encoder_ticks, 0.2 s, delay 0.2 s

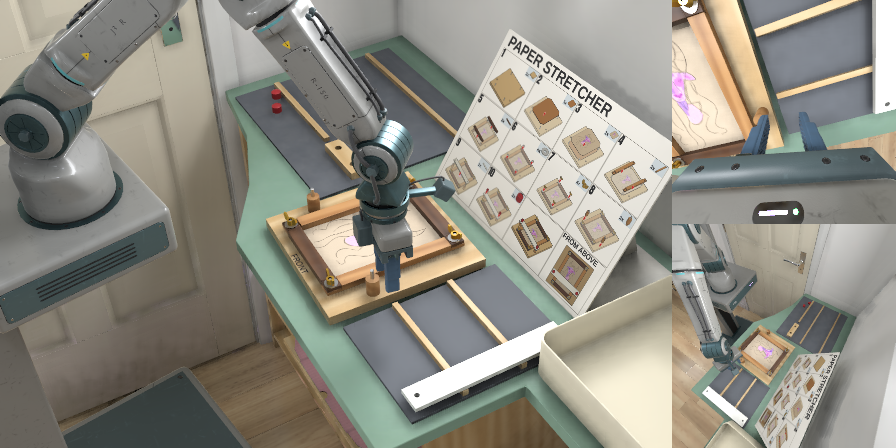R joints 46 42 -6 104 6 34 -35, 383 -393 93, 0 0 -100, -35 -94 0, 38. Torso joints 577. Base. Camera -226 -1227 1065, 41 65 -64, 81 -58 -7
2576,2528,1985,3230,2120,2439,1646,38,577,0,0,2048

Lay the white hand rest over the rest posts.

2685,2637,2011,2988,2086,2571,1504,50,577,0,0,2048
